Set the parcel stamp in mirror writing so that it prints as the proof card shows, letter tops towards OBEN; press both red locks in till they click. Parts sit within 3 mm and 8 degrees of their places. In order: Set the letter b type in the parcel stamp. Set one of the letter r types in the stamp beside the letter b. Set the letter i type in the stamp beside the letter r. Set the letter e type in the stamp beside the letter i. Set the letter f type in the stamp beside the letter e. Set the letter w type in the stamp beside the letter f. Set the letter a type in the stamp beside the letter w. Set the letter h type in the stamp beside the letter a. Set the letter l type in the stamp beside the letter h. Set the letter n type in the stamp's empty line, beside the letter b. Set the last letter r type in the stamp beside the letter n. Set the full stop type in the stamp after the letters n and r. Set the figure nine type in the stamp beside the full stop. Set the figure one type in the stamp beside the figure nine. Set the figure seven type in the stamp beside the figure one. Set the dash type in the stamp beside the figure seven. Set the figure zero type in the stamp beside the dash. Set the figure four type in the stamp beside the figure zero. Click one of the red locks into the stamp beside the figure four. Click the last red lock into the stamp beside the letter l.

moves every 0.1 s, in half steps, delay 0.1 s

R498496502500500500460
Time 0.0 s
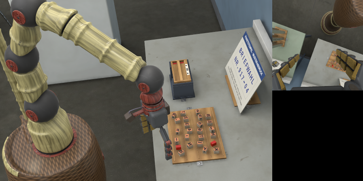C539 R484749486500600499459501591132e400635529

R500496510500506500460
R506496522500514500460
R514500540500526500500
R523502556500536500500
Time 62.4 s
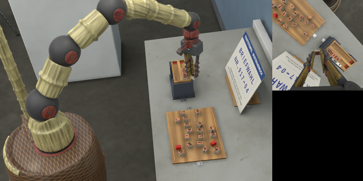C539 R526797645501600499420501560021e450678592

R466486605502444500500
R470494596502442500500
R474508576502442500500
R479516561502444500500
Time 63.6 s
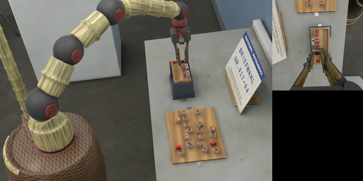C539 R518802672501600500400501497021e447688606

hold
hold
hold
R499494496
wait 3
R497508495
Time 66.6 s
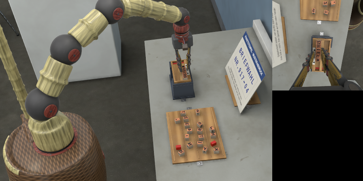C539 R520803655501600500402501482026e448680595

R511500366500468500500
R512504364498468500500
R510508363498466500500
R509510365498466500500
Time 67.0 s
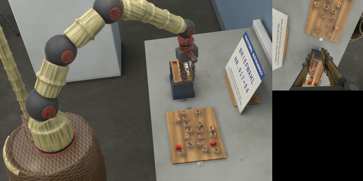C539 R523804628501600501409501460026e449672581

R511512366498468500500
R511514366498468500500
R511518366498468500500
R511520366498466500500
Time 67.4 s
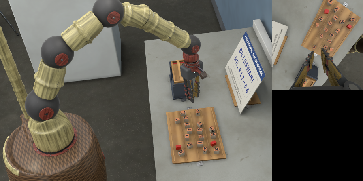C539 R526807601501600501420501439026e451669568

R511524366498466500500
R511528367498468502500
R509532375498468500500
R509532386498466500500
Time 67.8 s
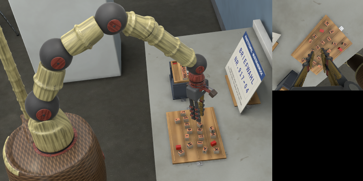C539 R528813574500600501437501423026e455671556

R506534403498466500500
R506534422498468500500
R503532444498470500500
R503528464498476498500
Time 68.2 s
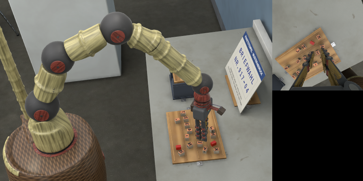C539 R530820555500600500456501410026e459675547

R500522482498484498500
R497514493
R498506498
R498502500500500500500
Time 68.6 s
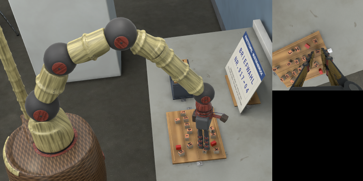C539 R531825551501600500465500406026e460677546

hold
R498496502
hold
hold
hold
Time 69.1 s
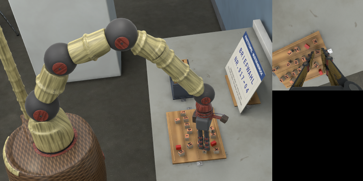C539 R531825551501600500465500406026e461677546

R497496504
R497498505
hold
hold
hold
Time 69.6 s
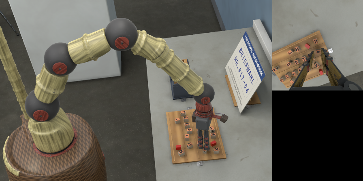C539 R531826552501600500465500406026e461677547

R496508499
R496518497
R496524497
R498518500
R496512501
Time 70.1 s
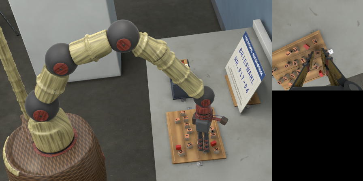C539 R530830552500600500465500406026e463680546

R496504501
R498500500
hold
hold
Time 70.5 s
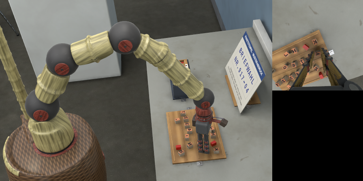C539 R530831551501600500465500406026e463681546

hold
R498496502500500500489
hold
hold
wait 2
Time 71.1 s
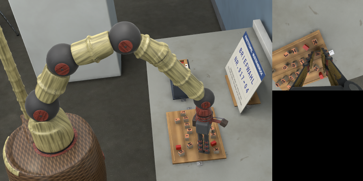C539 R530831552500600500465500406022e463681546

hold
hold
R498496500498500500492
R498494500
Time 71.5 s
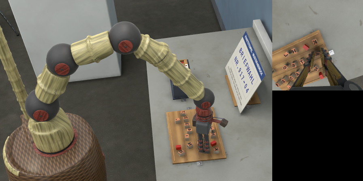C539 R530831552500600500465500406021e463681547

R498486502
R498472502
R496456507
R494446517500504500500
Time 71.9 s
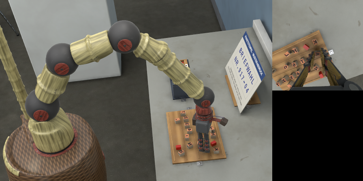C539 R530828552501600499465500406021e461678547

R494442540500522500500
R493444564500544500500
R490448586500570500500
R488454596500590500500
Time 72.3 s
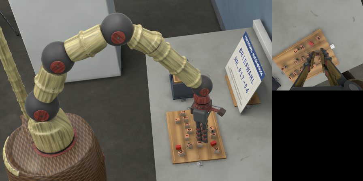C539 R529817561501600499447500415021e456672553

R487460602500600502500
R489464602502602502500
R489466604502602500500
R489466604500602500500
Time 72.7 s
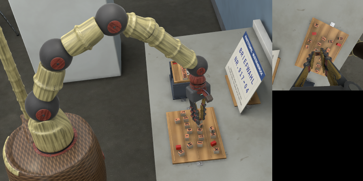C539 R527810582500600499405500469021e452669563

R487470603500602500500
R489472604502600500500
R490476606502600498500
R488476606502602500500
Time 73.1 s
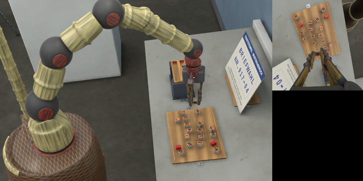C539 R525804604500600499408500539021e449669573

R488478606502602500500
R489478604502602500500
R489482604500602500500
R488482606500602500500
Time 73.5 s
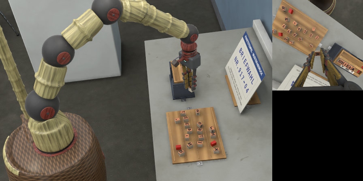C539 R523800626500600499456500590021e448672583

R490484606502602498500
R490486606502602498500
R489490604502602498500
R489492604500602498500
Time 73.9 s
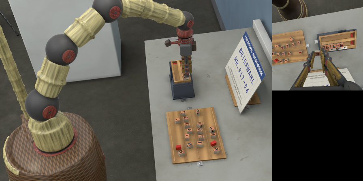C539 R521798648500600500526500597021e447678594

R490496598500602498500
R490500588502602498500
R491504572502600498500
R493508556502598498500
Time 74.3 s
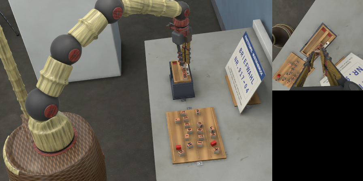C539 R519798668500600499583500556021e447686604

R496510540502584498500
R497514524500564498500
R498510512500536500500
R497506504
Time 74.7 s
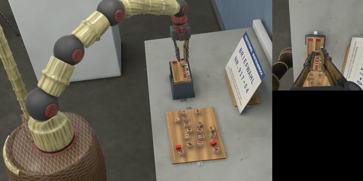C539 R518801676501600499600499506021e447691608

R498502498502502498500
hold
hold
hold
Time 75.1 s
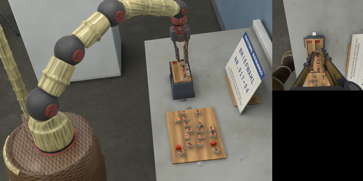C539 R518802676501600500600499503021e447691608

R498496498
hold
hold
R499494494
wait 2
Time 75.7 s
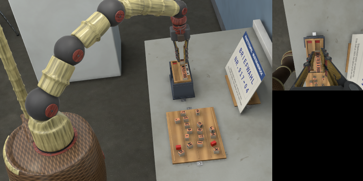C539 R518802676501600500600499504021e447691608

hold
hold
R499508496
R499520494
R499528494
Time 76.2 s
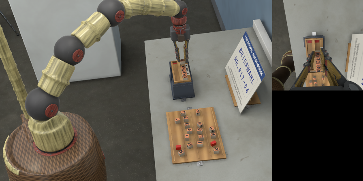C539 R518803676501600500600499504021e448692608

R499524496
R497516493
R498508491
hold
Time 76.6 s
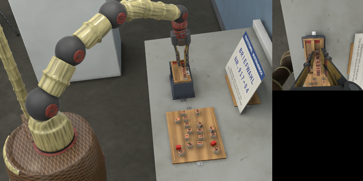C539 R518809675501600500600499504021e448693608

hold
R496498497
hold
hold
hold
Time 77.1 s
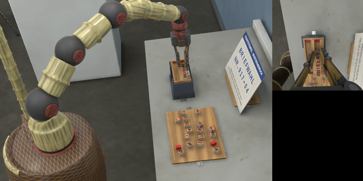C539 R518809675501600500600499504021e448693608

R497498495500500502510
R497498495500500502505
hold
hold
R498498498
